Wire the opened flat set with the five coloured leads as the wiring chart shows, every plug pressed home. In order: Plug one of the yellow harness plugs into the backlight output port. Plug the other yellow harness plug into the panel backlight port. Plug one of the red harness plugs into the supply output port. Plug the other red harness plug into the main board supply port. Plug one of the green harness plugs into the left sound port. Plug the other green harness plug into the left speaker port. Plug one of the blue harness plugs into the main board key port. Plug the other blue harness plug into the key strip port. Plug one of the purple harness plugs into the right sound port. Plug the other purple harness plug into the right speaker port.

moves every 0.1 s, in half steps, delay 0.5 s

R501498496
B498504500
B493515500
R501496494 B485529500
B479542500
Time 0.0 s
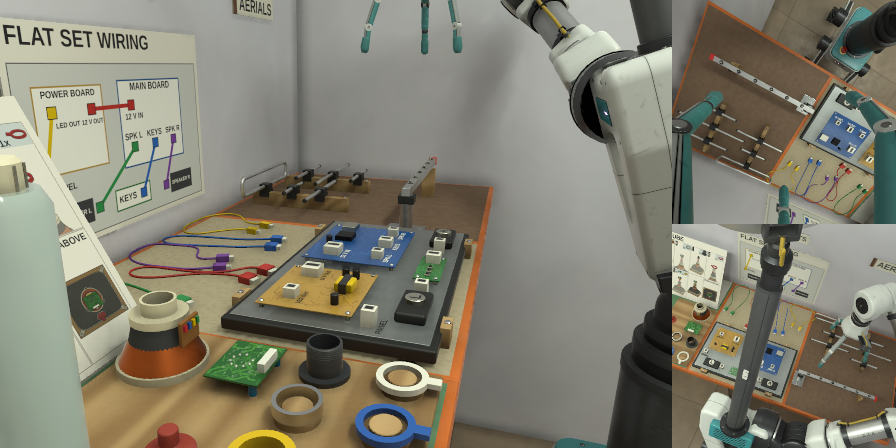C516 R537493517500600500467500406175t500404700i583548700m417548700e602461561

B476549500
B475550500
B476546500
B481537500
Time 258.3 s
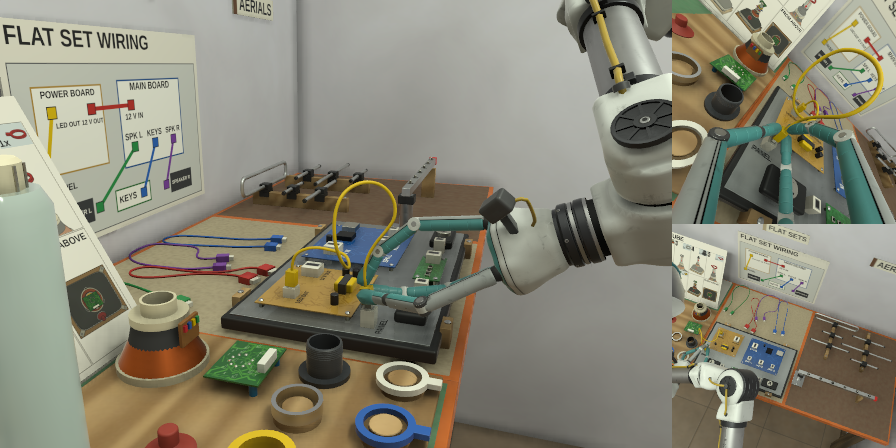C516 R509559389417542536528476593007t500489700i508506701m493507700e583472431

R510510494t500507500i497497499m503494500
R510512494t500510499i496495498m504491499
R510512494t500512499i494493498m505488499
R507512498t500517496i490490496m505484496
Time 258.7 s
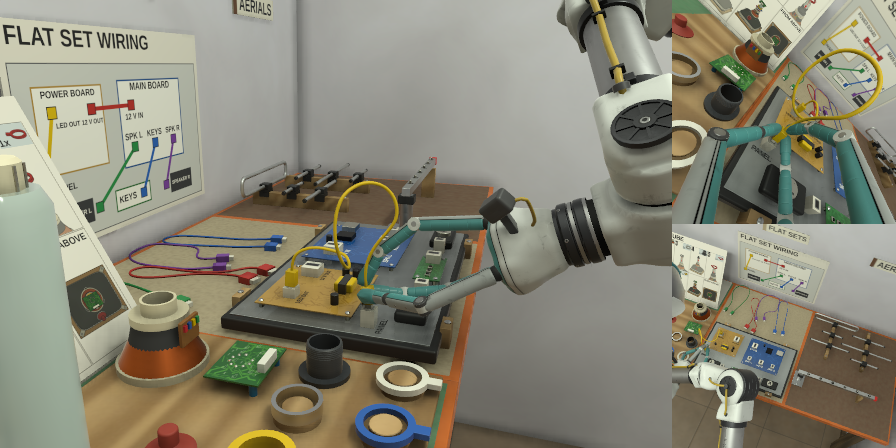C516 R509559389417542536529476593006t500490700i507505700m493507700e583472431

Rt500520493i487489495m505480494
Rt500518493i483488493m503480494
hold
hold
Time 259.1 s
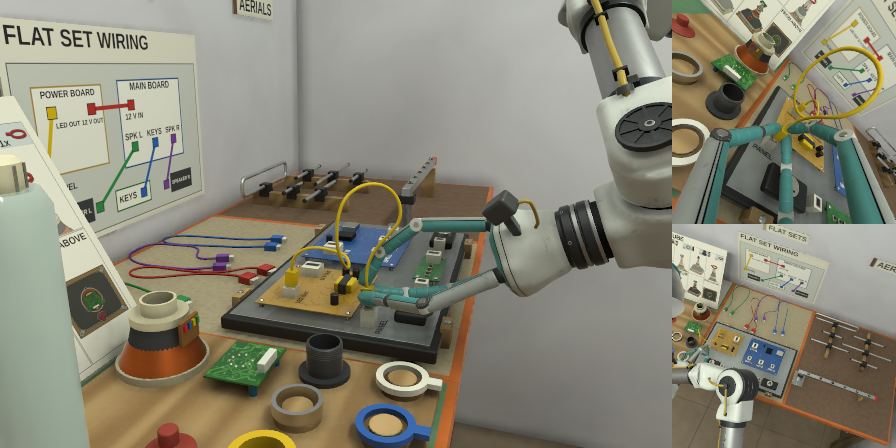C516 R510560389416541536528476593008t500489702i509506701m494507701e583472430

hold
R507512498
R508514500
R508516500
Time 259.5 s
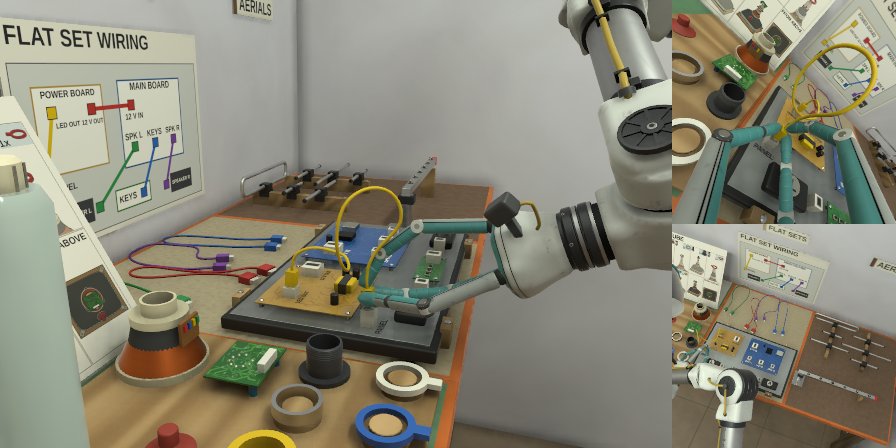C516 R510560389416541536528476593007t500489702i509504701m495507701e583473430

R508518500
hold
R507518498
Rt500506496i495499498m500496498
Rt500508495i493497497m501494497
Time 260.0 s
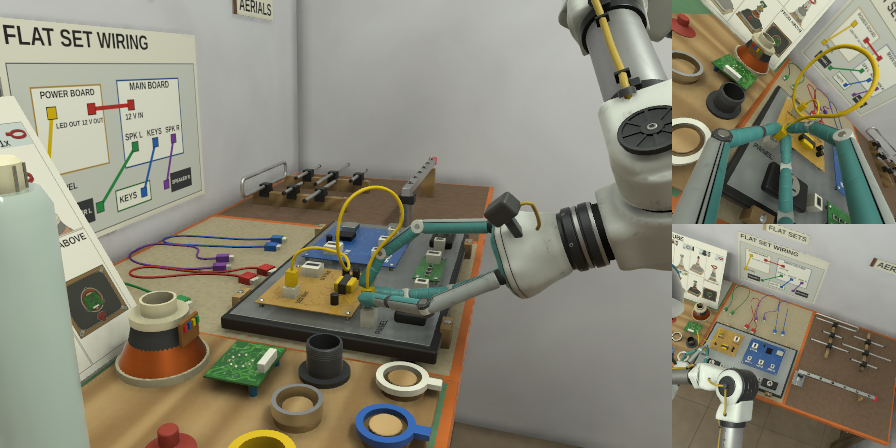C516 R510560389416541536529476593007t500489702i509504701m494506701e583473430

Rt500510495i491495496m502491496
Rt500515493i486492495m502487495
Rt500519493i484490495m502483495
R504502499t500520493m503481495
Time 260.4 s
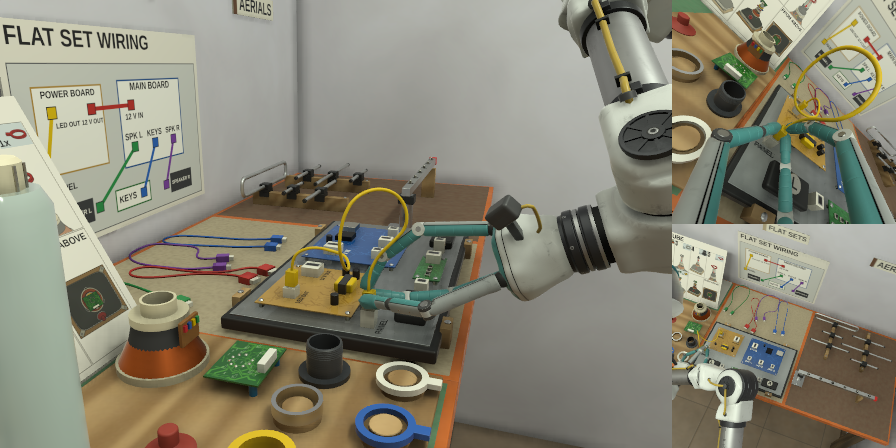C516 R510561389416541536529476593007t500489702i508505701m494506701e583473430

R502496499
R502492499
R500488498
hold
hold
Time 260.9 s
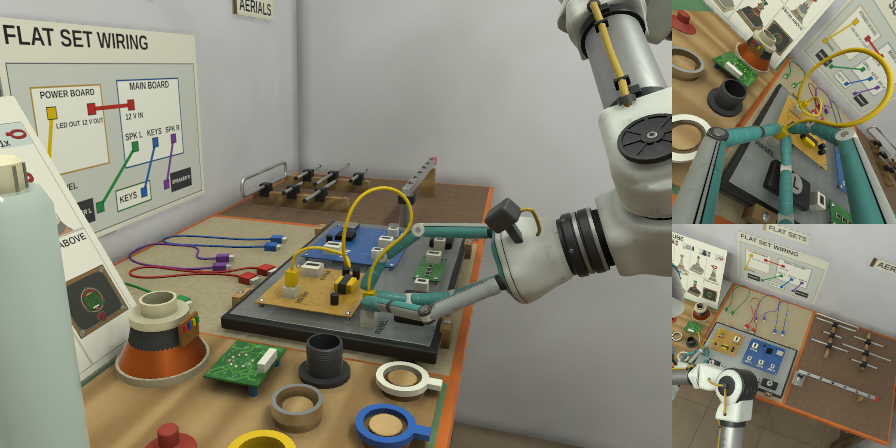C516 R510561389416541536529476593008t500490700i509506700m494507699e583473430

hold
Rt500506499i500498499m506497499
Rt500510498i501496499m510496498
Rt500514497i502494498m514494497
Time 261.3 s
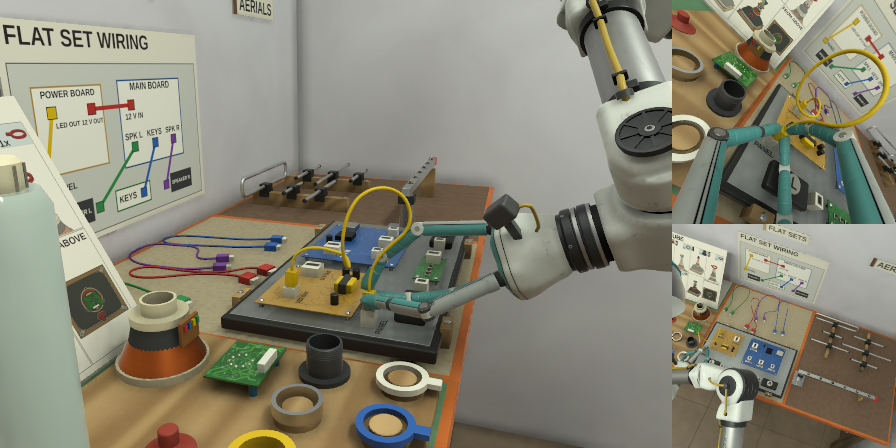C516 R510561389417542536528476593007t500489700i507505700m492506700e583473430

Rt500492499i504493498m513492495
Rt500493497i505492498m513489494
Rt500493497m508489494
Rt500493497i501500500m502491495
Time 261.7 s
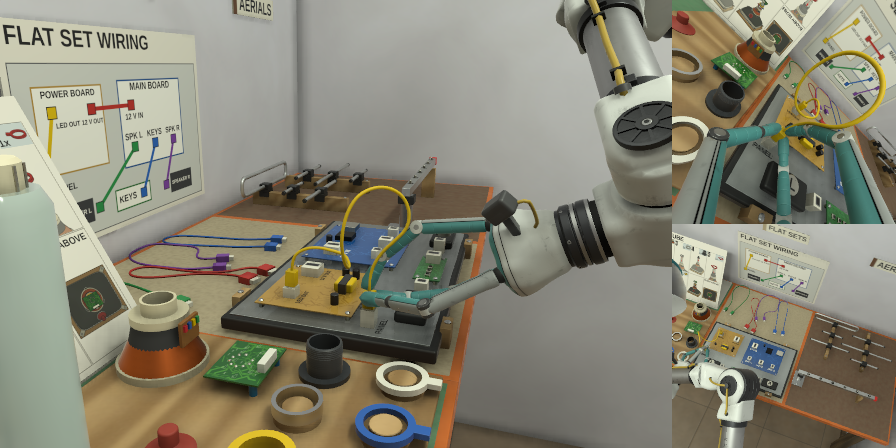C516 R510560389417542536528476593007t500489700i505505700m490506700e583472431

Rt500488499i498504501m496494497
R501498494t500488502i498505502m491497500
Rt500495503i498503501m487499502
Rt500501502m486502504
